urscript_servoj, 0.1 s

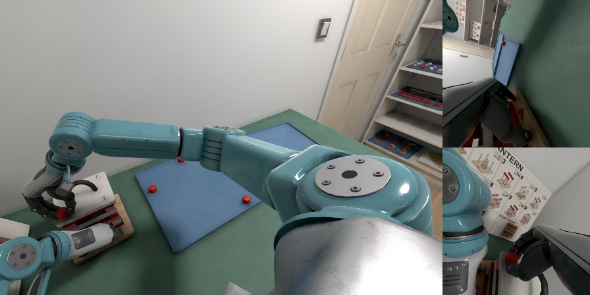R joints 70 34 -57 90 59 -69 11, 592 -145 144, -1 0 -100, 82 57 -1, 18, tips 14 31 124, 24 64 125, 6 63 124. L joints 71 -6 -84 51 91 -38 -82, 539 -167 24, 46 -22 -86, 40 92 -2, 45, tips 11 -6 124, 13 -88 125, 6 -43 73. Torso joints 290. Base. Head -59 37. Camera 118 -74 559, 41 -68 -60, -86 -52 0
servoj([1.2187, 0.6011, -0.9904, 1.5705, 1.0360, -1.2105, 0.1998]) # right
rq_move(207) # right
set_thumb([0.014, 0.031, 0.124]) # right
set_index([0.024, 0.064, 0.125]) # right
set_middle([0.006, 0.063, 0.124]) # right
servoj([1.2458, -0.1021, -1.4684, 0.8856, 1.5953, -0.6620, -1.4253]) # left
rq_move(135) # left
set_thumb([0.011, -0.006, 0.124]) # left
set_index([0.013, -0.088, 0.125]) # left
set_middle([0.006, -0.043, 0.073]) # left
set_torso([0.290])
set_base([0.000, 0.000, 0.0000])
set_head([-1.0283, 0.6489])

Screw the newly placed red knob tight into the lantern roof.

servoj([1.2061, 0.5397, -1.0167, 1.6639, 0.7010, -1.4102, 0.7850]) # right
rq_move(248) # right
set_thumb([0.017, 0.041, 0.121]) # right
set_index([0.023, 0.059, 0.124]) # right
set_middle([0.006, 0.059, 0.123]) # right
servoj([1.2347, -0.1150, -1.4685, 0.8500, 1.6030, -0.6695, -1.4491]) # left
rq_move(134) # left
set_thumb([0.016, -0.005, 0.124]) # left
set_index([0.015, -0.087, 0.126]) # left
set_middle([0.006, -0.043, 0.072]) # left
set_base([0.000, 0.000, 0.0001])
set_head([-1.0255, 0.6486])
